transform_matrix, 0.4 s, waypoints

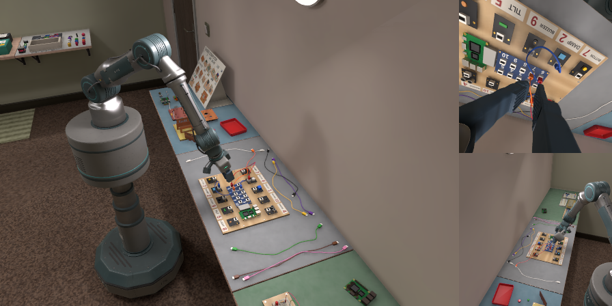R 263 -562 110, 37 -2 -93, 21 97 6, 13. Base. Camera -499 -1428 1063, 54 60 -58, 73 -68 -3
matrix: -0.906 0.215 0.365 0.263 0.221 0.975 -0.023 -0.562 -0.361 0.060 -0.931 0.110; gripper: 0.013
base: 0.000 0.000 0.000

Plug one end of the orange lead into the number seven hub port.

matrix: -0.935 0.337 0.113 0.281 0.339 0.941 -0.009 -0.567 -0.110 0.030 -0.994 0.111
